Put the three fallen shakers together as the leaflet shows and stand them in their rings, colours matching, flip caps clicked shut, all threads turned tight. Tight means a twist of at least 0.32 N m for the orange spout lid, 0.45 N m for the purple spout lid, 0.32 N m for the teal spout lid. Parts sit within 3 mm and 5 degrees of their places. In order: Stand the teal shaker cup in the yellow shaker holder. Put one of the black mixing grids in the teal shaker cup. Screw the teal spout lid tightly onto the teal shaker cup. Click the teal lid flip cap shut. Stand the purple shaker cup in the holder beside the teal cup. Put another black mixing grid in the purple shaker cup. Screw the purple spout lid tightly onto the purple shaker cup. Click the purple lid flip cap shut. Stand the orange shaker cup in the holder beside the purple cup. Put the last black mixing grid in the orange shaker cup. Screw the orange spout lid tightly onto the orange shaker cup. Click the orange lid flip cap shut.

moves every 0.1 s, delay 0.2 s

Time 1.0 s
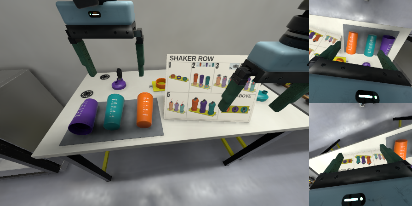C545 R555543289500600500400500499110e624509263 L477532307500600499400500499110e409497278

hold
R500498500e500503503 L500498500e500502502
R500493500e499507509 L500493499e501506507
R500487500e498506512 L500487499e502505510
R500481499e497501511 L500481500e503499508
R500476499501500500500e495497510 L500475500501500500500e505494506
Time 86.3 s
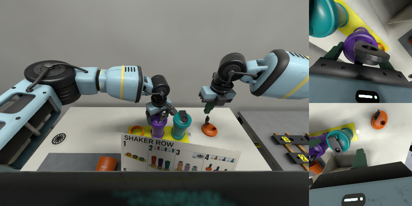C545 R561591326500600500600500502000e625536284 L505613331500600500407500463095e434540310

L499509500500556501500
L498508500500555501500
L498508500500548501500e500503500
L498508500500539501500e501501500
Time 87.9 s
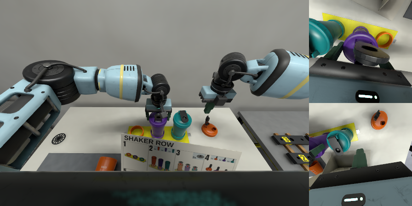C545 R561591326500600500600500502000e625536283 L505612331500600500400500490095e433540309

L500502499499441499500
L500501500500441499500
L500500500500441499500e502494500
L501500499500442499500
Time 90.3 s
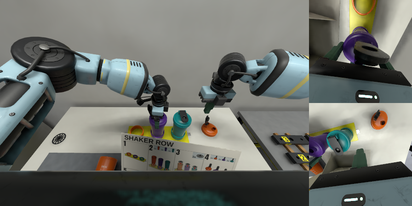C545 R561591326500600500600500502000e625536284 L505614332500600500513500599095e439527308

L499510499500545501500
L499510499500554501500
L499510499500557501500e498509502
L498510499501558501500e498508502
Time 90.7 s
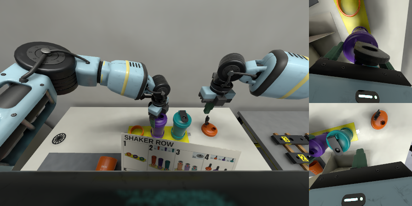C545 R561591326500600500600500502000e625536284 L505614332500600499561501579095e438529309

L499510499501558501500e498509502
L498510500501554501500e497510501
L499510499500535501500e499508501
L498510500500514501500
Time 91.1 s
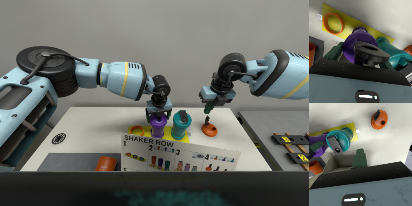C545 R561591326500600500600500502000e625536284 L505614331500600500600500509095e437532309

hold
hold
L499510500500517500500
L499510500500530501500
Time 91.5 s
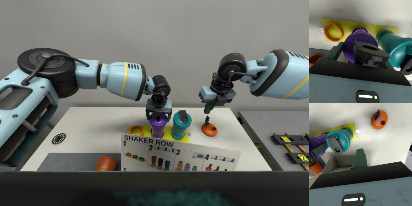C545 R561591326500600500600500502000e625536284 L505614331499600500599501489095e437533309

L498510500500523501500
L498510500
hold
hold
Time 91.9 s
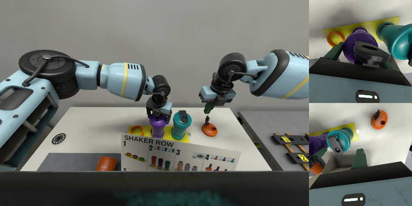C545 R561591326500600500600500502000e625536284 L505614331500600500593500462095e436534309

L500500501500500500500
hold
hold
hold
R500500500500500500540 L500501500500500500515
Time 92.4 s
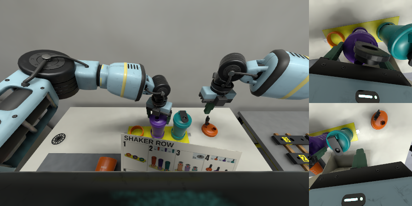C545 R561591326500600500600500502000e625536283 L505613331500600500593500463095e436533309

R500501500500500500540
R500502500500500500540
R500501500500500500540
R500501500500500500540
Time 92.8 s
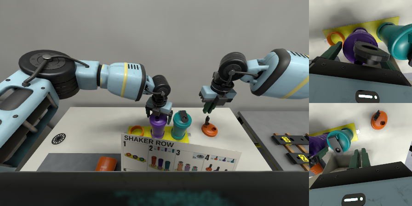C545 R561590326500600501600500502016e625536283 L505613331499600500593500463110e436534309

R500501500500500500540
R500501500499500500540
R500501500499500500536
hold
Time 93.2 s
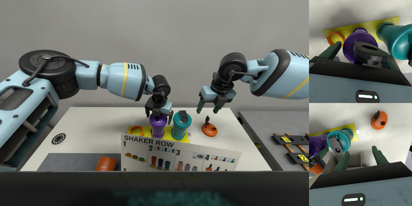C545 R561591326500600501600500502074e625536283 L505613331500600500593500462110e436534309

hold
hold
R500500500
hold
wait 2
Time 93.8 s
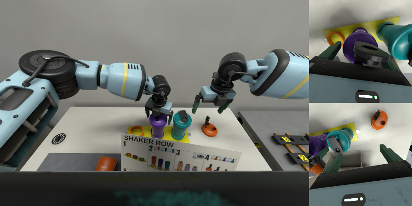C545 R561591326500600500600500502110e625536284 L505614331500600500593500462110e436534309

hold
L500500499
L499494499500501500500
L499485499500502500500
L499467499
L500448499
L497450501499505495500
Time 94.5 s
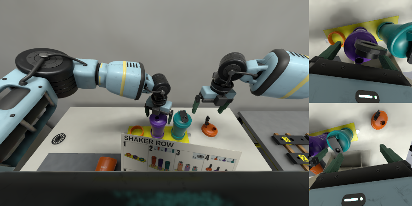C545 R561591326500600500600500502110e625536283 L505611331499600500592500461110e436532309

L492468503496513489500
L485493506495521481500
L481513509495527473500
L479524509498528470500
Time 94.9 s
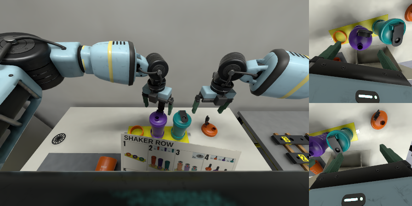C545 R561591326499600500600501502110e625536284 L503592332507600498588492453110e428525307

L480525508501527470500
R494497500500502500500 L485524506504525469500
R483493501500504500500 L489526505506524468500
R469489504500506500500 L491528504508522468500
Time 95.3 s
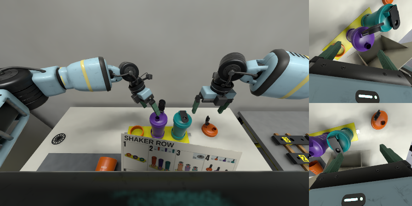C545 R561591326500600500600500502110e625536283 L496599334544588484552460425110e406544303

R455486506500510500500 L494529502510519467500
R445487506500512500500 L497530500512517467500
R437492506500513500500e450488532 L500532499514515465500
R435499506500514500500 L504532499515513464500e525556483
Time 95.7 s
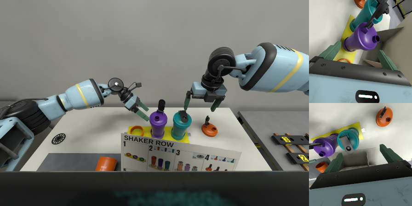C545 R549586327500600500600500492110e616533291 L492610336574562473504456410110e398568296

R435507507500514500500 L510534496516510464500e537554484
R439512506500513500500 L518531492516507467500
R452514505500510500500 L529520488510503479500
R466511503500507500500 L537509485504501492500
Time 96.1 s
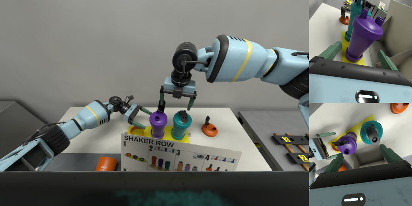C545 R521585330500600500596500472110e593530304 L493624336591523467469485406110e408592289

R483507502501504501500 L534504487
L525503490
L512501496
L504500499
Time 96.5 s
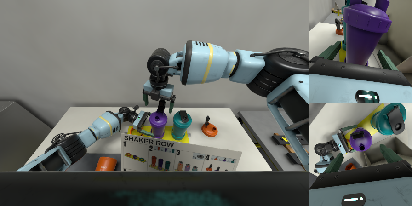C545 R505590332500600500592500461110e578532308 L506630331593509465465500406110e420600286

R500500500
hold
R501502500
R502514500 L501500501
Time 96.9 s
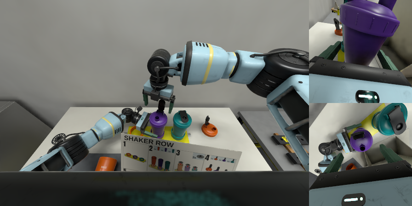C545 R505590332500600500592500461110e578532308 L509630330593509465465500406110e421601286

R503529500499500499500 L501500503
R503542501
R502546501
R501538500
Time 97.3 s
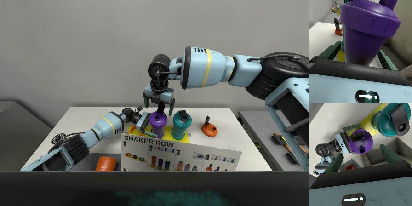C545 R506596332500600500592500461110e578535309 L510630330593509465465500406110e421600286

R501525500 L500500500
R500513500
hold
hold
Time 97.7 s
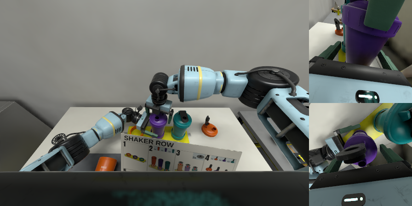C545 R507612332501600499592499461110e578544309 L510630330593509465465500406110e422600286

hold
R500499500500500500468 L500500500500500500460
L500500500500500500460
L500500500500500500460
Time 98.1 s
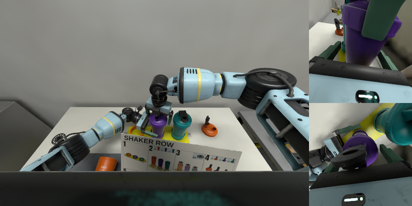C545 R507613332501600500592499461110e578544309 L510630330593509465465500406110e422600286

L500500500500500500466
hold
hold
R500501500500504500500
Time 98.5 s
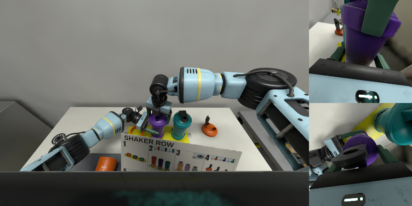C545 R507613332501600499592499461095e578544309 L510630330593509465465500406077e422600286

R500502500500511500500
R500502500500516500500
R500502500500518500500
R500502500500517500500
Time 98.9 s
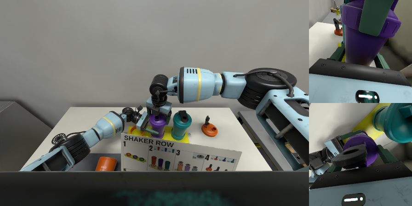C545 R507613332500600500588499453095e578544309 L509630330593509464464500407077e422600287

R500502500500516500500
R500502501500513501500
R500502501500508501500
hold
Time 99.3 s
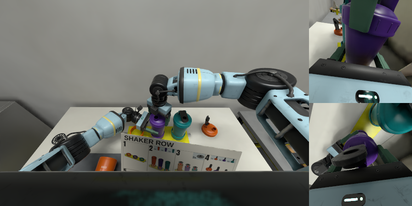C545 R507613332500600499577499436095e578544309 L509630330593509464463500407076e422600287

hold
R500500500500500500500
hold
hold
hold
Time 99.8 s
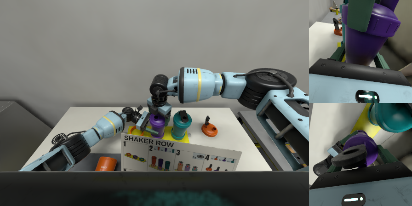C545 R507613332500600499576499435095e578544309 L509630330593509464464500407076e422600287

R500500500500501500515
hold
hold
hold
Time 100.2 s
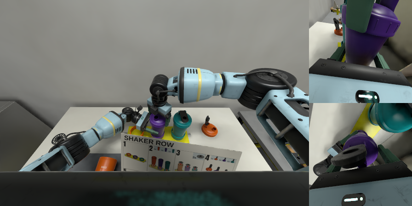C545 R507613332500600499576499435107e578544309 L509630330593510465465499407076e422600287

R501496501500501500500
R501483501
R501473501501500501500
R500471500501499501500
